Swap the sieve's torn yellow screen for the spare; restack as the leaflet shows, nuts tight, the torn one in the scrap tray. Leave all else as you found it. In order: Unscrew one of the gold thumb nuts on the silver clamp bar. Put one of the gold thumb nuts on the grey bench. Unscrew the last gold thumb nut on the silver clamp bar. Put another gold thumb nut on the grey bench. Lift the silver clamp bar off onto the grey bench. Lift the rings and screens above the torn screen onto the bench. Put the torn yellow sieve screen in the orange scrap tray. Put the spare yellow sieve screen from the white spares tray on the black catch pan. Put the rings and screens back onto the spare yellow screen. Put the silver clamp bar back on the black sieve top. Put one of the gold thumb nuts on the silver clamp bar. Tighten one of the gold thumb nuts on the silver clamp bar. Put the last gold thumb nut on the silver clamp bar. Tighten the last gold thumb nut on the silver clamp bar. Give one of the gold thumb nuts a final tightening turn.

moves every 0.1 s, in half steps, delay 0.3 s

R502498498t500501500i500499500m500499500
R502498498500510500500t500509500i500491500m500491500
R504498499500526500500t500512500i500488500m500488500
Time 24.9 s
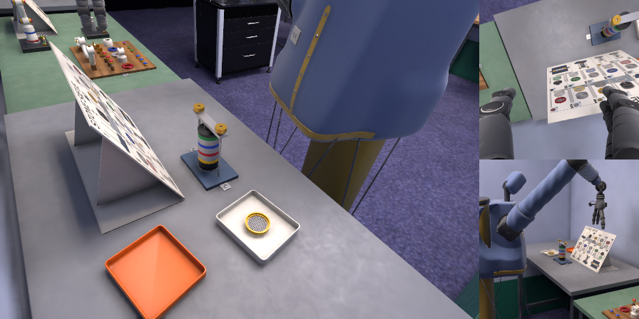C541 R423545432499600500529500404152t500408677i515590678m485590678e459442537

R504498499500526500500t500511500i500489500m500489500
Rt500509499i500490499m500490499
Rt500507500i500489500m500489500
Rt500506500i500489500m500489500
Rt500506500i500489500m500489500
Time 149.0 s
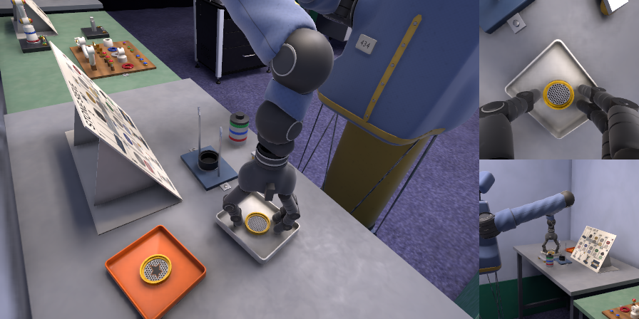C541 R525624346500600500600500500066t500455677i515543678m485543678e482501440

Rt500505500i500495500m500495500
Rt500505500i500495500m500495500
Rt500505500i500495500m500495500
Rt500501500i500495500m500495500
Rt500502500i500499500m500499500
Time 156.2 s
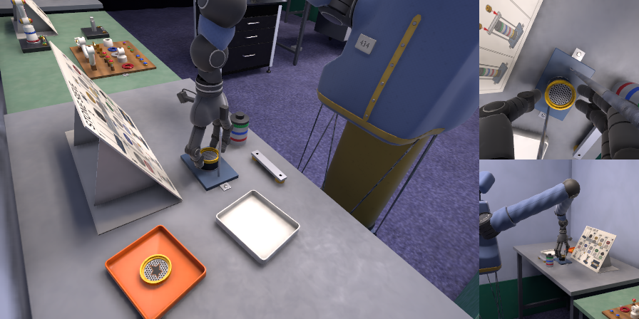C541 R493616393500600500550500587063t500456677i515542678m485542678e470481488

R537432564e508460572
R549440584500500500500e506466584
R553454593e506474586
R553466593e506484582
R547484582e502496567
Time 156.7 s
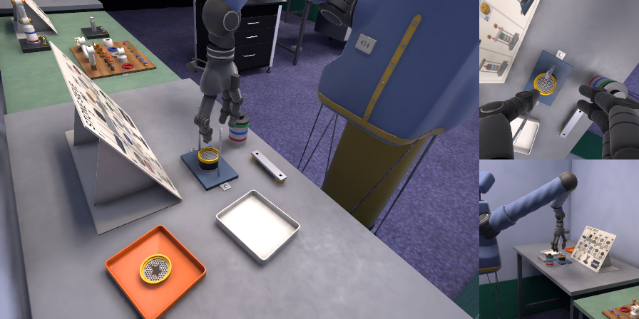C541 R499599404499600499550501587070t500453677i515546678m485545678e474471500

R539504566e497506550
R527522540e489516523
R514528518e487520504
R505518505
R504504501
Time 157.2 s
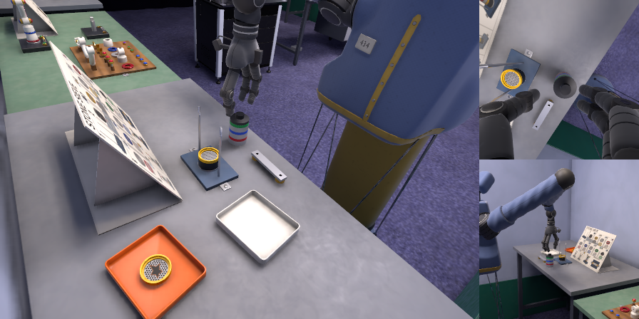C541 R511595425499600499550502587070t500453677i515546678m485545678e476466520

hold
hold
hold
hold
R502518500
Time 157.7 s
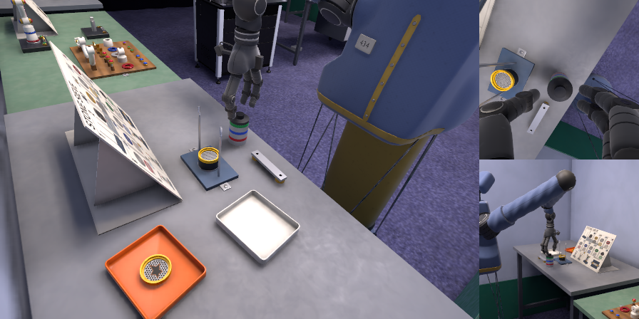C541 R512599427500600500550501587070t500453677i515546678m485545678e474468520

R504538503
R504546503
R504542503e484528488
R504538503500500500500e488524488
R504536501
R502536500
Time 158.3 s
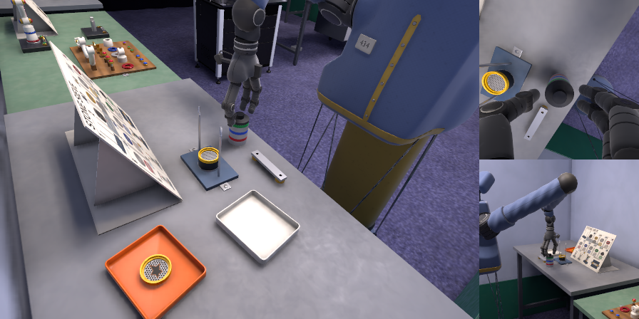C541 R512606427500600500550500587070t500453677i515546678m485545678e472473517

R502536500
R502538500
R504536501
R504532501e492522489
R504524501
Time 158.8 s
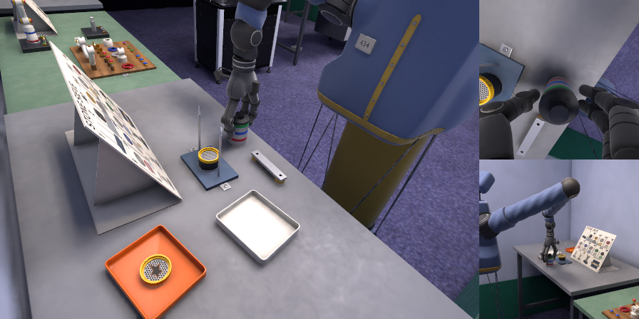C541 R512617427500600500550500587070t500453677i515546678m485545678e468479513

R502512498
hold
hold
Rt500504500i500496500m500496500
Rt500505500i500495500m500495500
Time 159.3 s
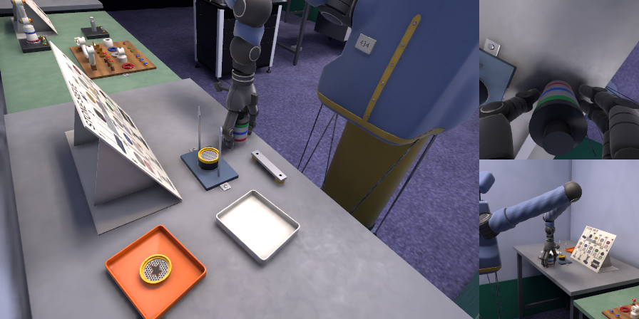C541 R512625427500600500550500587070t500453677i515546678m485545678e466484509

Rt500505500i500495500
Rt500505500i500495500m500495500
Rt500505500i500495500m500495500
Rt500505500i500495500m500495500
Rt500500499i500495500m500495500
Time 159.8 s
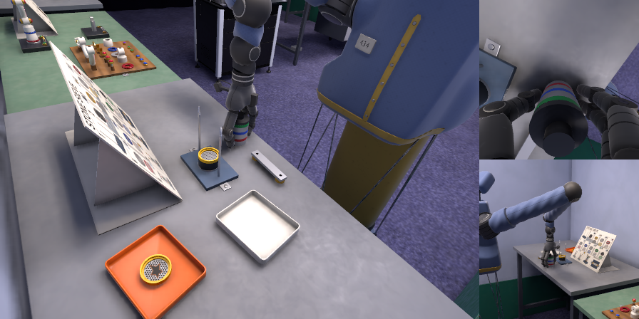C541 R512625427500600500550500587061t500458677i515541678m485541678e466484510

Rt500499500i500495500m500495500
Ri500495500m500499500
Ri500495500
Ri500499500m500501500
Rt500506499i500496499m500495499
Rt500512498i500492498m500491498
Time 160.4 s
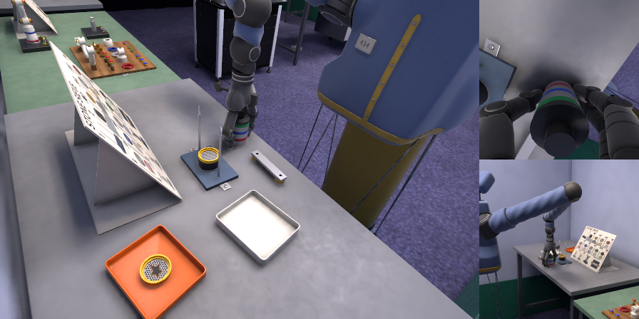C541 R512625428500600500550500587052t500460677i515534678m485535678e466484510

Rt500516496i500488497m500487497
hold
Rt500515497i500487497m500488498
Rt500515497
hold
Rm500488497
R502494498
R501484496
R499470492
R493456479
R485448465
R478452456e514474490
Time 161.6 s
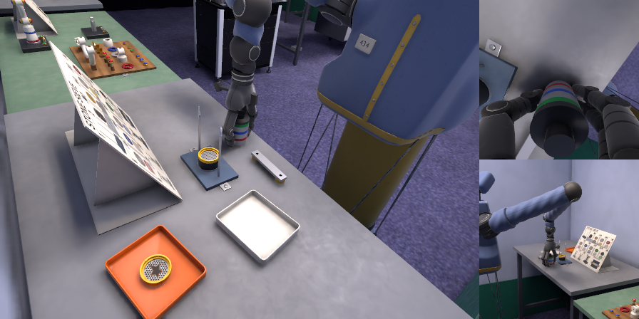C541 R512624427500600500550500587048t500462677i515532678m485533678e466484510

R475456450e512476484
R474464446e509486477
R470474443e506494471
R468484441e505500466
R468490439e504504460
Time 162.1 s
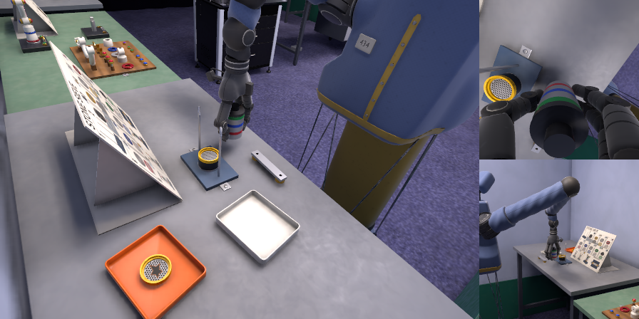C541 R506612418500600500550500587048t500462677i515532678m485533678e469477508

R470494439e504506456
R472496441e502508460
R477498452e501510468
R483496465e501506476
R492494483
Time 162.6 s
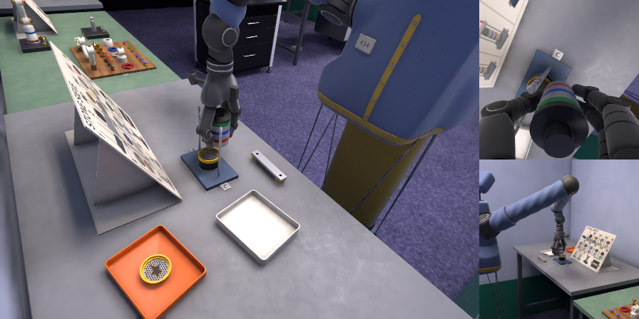C541 R497609402501600500550499587048t500462677i515532678m485533678e471475497

hold
R502496498
R502496498
hold
hold
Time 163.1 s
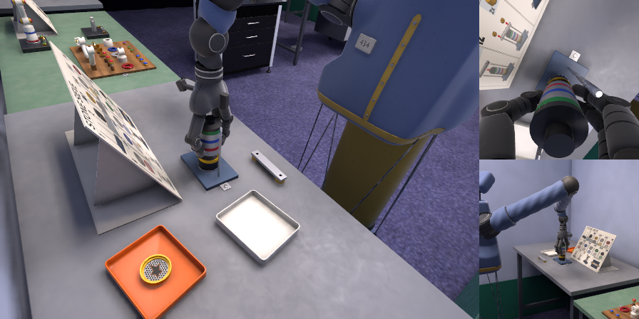C541 R492609394500600500550500587048t500462677i515532678m485533678e472476491

R502502500
R502508502
R502512502
R502512500
R504512499
R504508499
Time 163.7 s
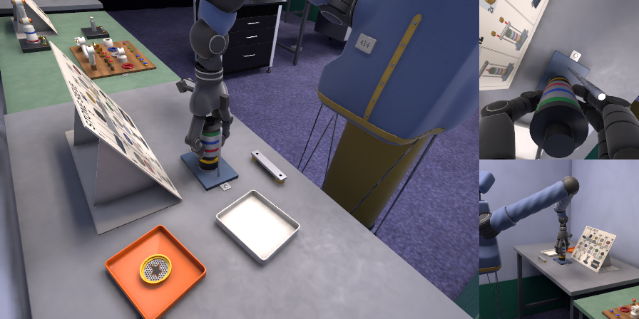C541 R492610394500600500550500587048t500462677i515532678m485533678e471477491

R502504500
R502498500
hold
hold
Rt500508499i500494499m500494499
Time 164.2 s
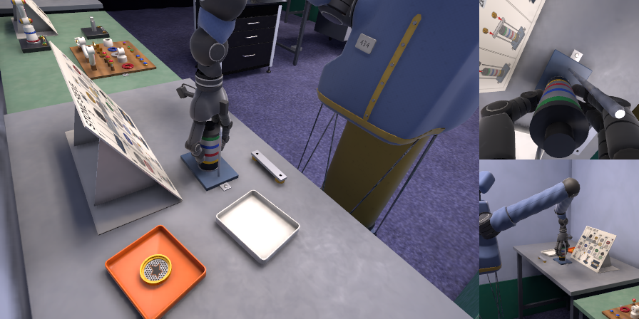C541 R492613394500600500550500587048t500462677i515532678m485533678e470479490

Rt500499500i500499500m500499500
Rt500498500i500502500m500502500
Rt500497500i500503500m500503500
Rt500497500i500504500m500504500
Rt500493500i500511500m500509500
Rt500494500
Rt500497500
Rm500503500
R502494500
R502484500
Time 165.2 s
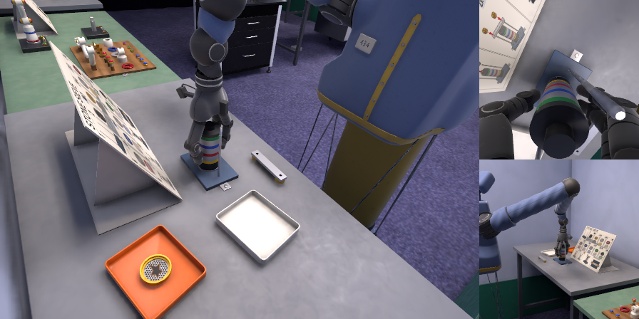C541 R492613394500600500550500587066t500454677i515542678m485542678e470479490

R504474499
R504468499
R502466500
R502466500
R502466498e511480506
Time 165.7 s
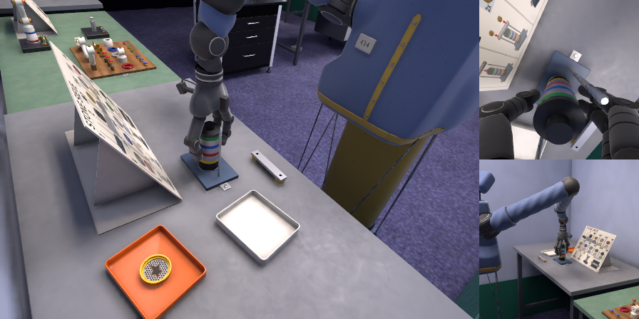C541 R492610394500600500550500587068t500454677i515544678m485544678e471478491

R502464498
R504464499
R504464501
R502466500
R502466498
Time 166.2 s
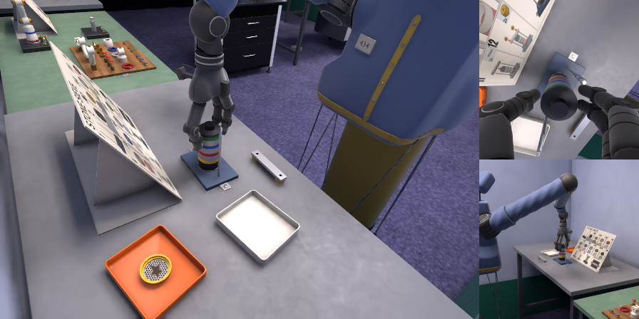C541 R492601394500600500550500587068t500454677i515544678m485544678e474472493

R502466498t500504500i500496500m500496500
R504462499t500512500i500488500m500488500
R506456499t500512500i500488500m500488500
R512440502500502500500t500512500i500488500m500488500e518468513
R520426501500504500500t500504499i500497499m500497499
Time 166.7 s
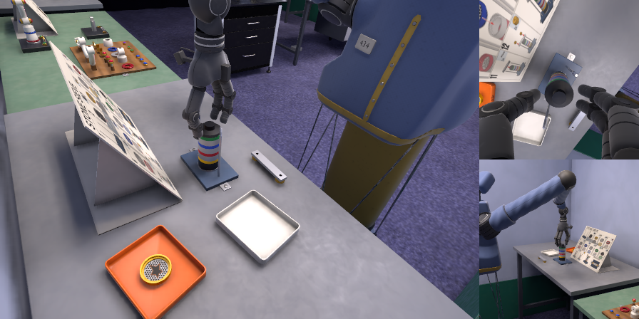C541 R492592394500600500550500587065t500456677i515543678m485543678e476468496

R538430503502510500500t500503500i500497500m500497500
R556448504502516500500t500504499i500497499m500497499
R574478505500522500500t500510498i500492499m500493499
R586506506500526500500t500502500i500498500m500499500e500502484
R590532507502528498500t500506498i500495499m500495499e496512471
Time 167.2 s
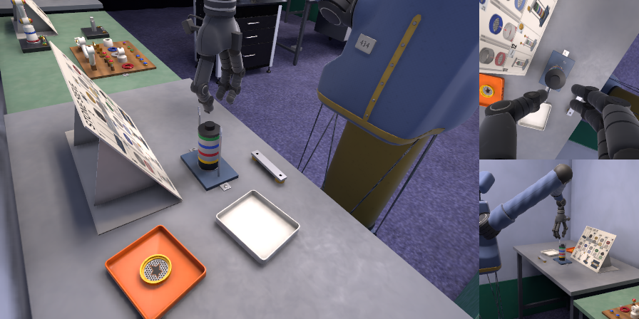C541 R498576395500600500555500584041t500468677i515531678m485531678e481459499

R588548507502528498500t500496501i500502501m500502501e489524464
R580566507500524498500e484536457
R568578506500520500500e481544453
R554592506500516500500e477556448
R542600504500512498500e475564448
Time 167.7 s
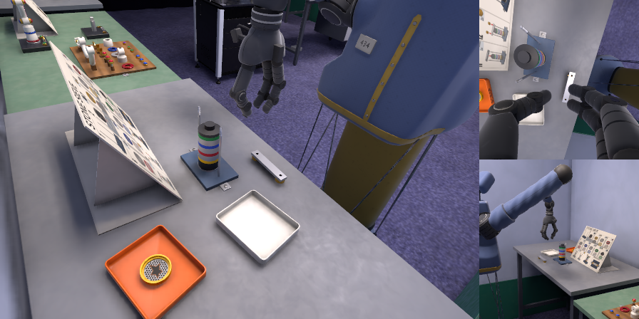C541 R521582396499600500574500567031t500473675i515526678m485527677e482460493

R528600504500508498500e474566454
R518594503e475566460
R510570501498502500500e482552473
R506544501
R504520501
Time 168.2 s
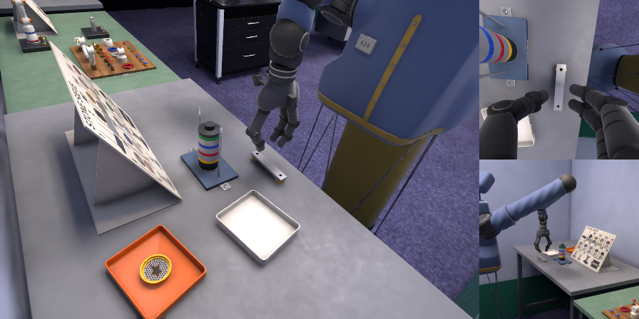C541 R532609397500600501582500558035t500470676i515528678m485528678e476474478

R502504500
hold
hold
hold
R502512498
